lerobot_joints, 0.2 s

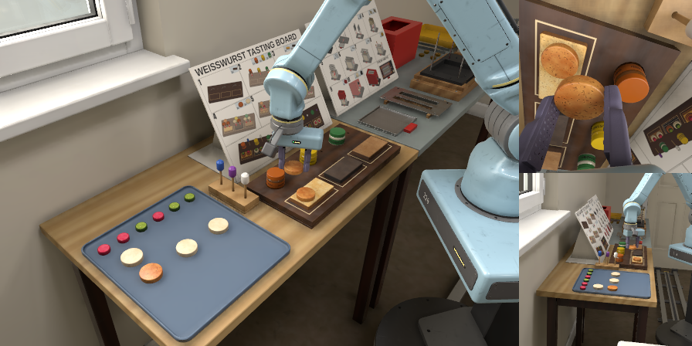R joints 4 35 -11 117 5 34 70, 504 -93 114, 1 1 -100, 97 -23 1, 43. Torso joints 505. Camera 586 703 647, -3 -82 -57, -100 3 0
{"j1.pos": 3.9, "j2.pos": 34.7, "j3.pos": -10.7, "j4.pos": 116.6, "j5.pos": 4.6, "j6.pos": 34.0, "j7.pos": 70.0, "grip.pos": 59, "t1.pos": 505.0}

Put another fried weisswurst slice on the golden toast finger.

{"j1.pos": 7.6, "j2.pos": 33.1, "j3.pos": -9.7, "j4.pos": 123.8, "j5.pos": 6.9, "j6.pos": 27.7, "j7.pos": 67.5, "grip.pos": 59, "t1.pos": 504.9}
